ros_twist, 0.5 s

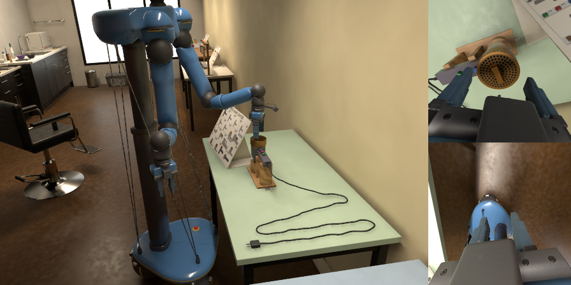R 133 -520 188, 0 0 -100, -82 -58 0, 40. L 502 -8 236, 2 -1 -100, 24 97 -1, 94. Base. Camera 500 -1617 886, -13 91 -40, 99 12 -5

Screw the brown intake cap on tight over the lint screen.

right_twist: {linear: {x: 0.000, y: 0.000, z: 0.000}, angular: {x: 0.00, y: 0.00, z: 0.00}}
right_gripper: {position: 0.040}
left_twist: {linear: {x: 0.044, y: 0.135, z: 0.039}, angular: {x: -0.25, y: -0.10, z: 1.22}}
left_gripper: {position: 0.094}
cmd_vel: {linear: {x: 0.000, y: 0.000}, angular: {z: 0.000}}
